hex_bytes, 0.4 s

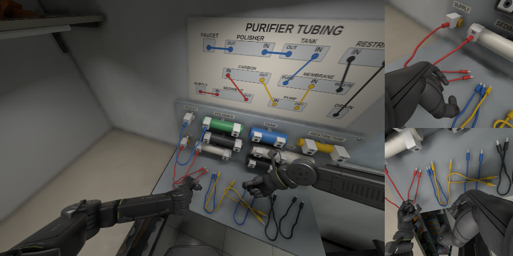R 189 504 201, -94 32 -10, 30 94 18, 15, tips 14 20 91, 14 58 91, 6 37 62, -8 34 55, -18 33 50. L 27 647 275, 70 68 23, 56 -31 -77, 14, tips 14 -21 91, 14 -58 92, 5 -36 62, -8 -34 55, -18 -33 50. Base. Head 0 44. Camera 746, 0 69 72, 100 0 0

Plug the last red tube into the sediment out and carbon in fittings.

800800800800800800CF980080080080080080080080080080080080080080080085A55DA919B06549C6D1E800800800800800800800800800800800800800800800800800800800800
